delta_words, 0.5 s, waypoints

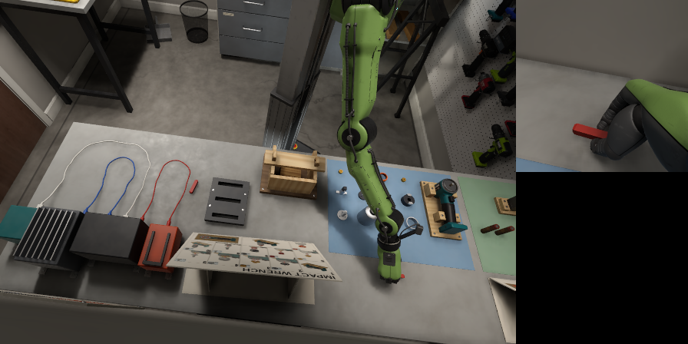R 523 925 124, 42 90 -10, -24 0 -97, 6, tips 15 31 124, 15 61 126, 6 43 74, -10 41 66. Base. Camera 940, 7 88 47, 100 -7 0

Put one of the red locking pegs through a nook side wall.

R right 0 tipaway 0 close 6t501509498i502490498m500500498r500500499 B500500500
